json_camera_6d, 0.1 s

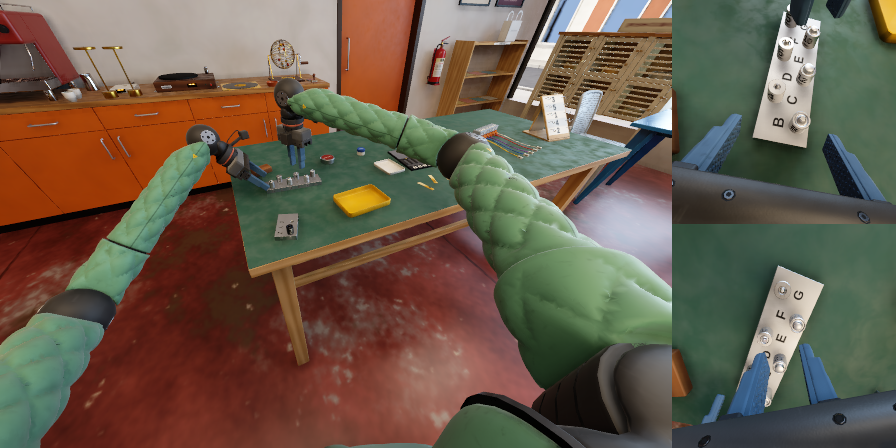R -134 -211 801, 0 76 65, 80 40 -46, 32. L -252 -154 807, 63 42 65, 32 62 -72, 84. Camera 1298, 0 -76 -65
{"right": {"position": [-0.134, -0.211, 0.801], "rotation": [0.606, -0.517, 0.604, 0.795, 0.397, -0.458], "gripper": 0.032}, "left": {"position": [-0.252, -0.154, 0.807], "rotation": [0.703, -0.662, -0.259, 0.319, 0.620, -0.717], "gripper": 0.084}}

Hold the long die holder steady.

{"right": {"position": [-0.123, -0.205, 0.807], "rotation": [0.860, -0.331, 0.388, 0.511, 0.560, -0.653], "gripper": 0.032}, "left": {"position": [-0.244, -0.147, 0.817], "rotation": [0.706, -0.662, -0.251, 0.319, 0.614, -0.722], "gripper": 0.084}}
